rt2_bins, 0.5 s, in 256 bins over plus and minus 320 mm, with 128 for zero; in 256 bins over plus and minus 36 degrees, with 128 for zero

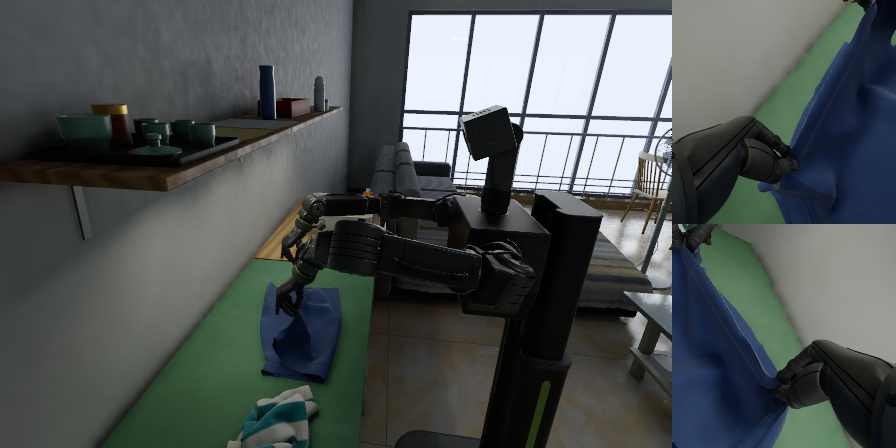R 613 -217 930, -10 -7 -99, 83 54 -12, 0, tips 13 34 104, 19 44 106, 3 39 106, -11 38 102, -23 73 92. L 546 43 912, -15 2 -99, -98 14 15, 0, tips 17 -35 104, 20 -46 107, 4 -33 102, -11 -38 102, -24 -73 92. Base. Camera 306 910 1500, 14 -93 -35, -99 -15 2

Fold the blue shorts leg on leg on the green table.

0 109 129 147 136 116 114 255 128 128 128 128 128 128 128 128 128 128 128 128 128 128 128 112 128 142 125 112 128 254 128 128 128 128 128 128 128 128 128 128 128 128 128 128 128 128 128 128
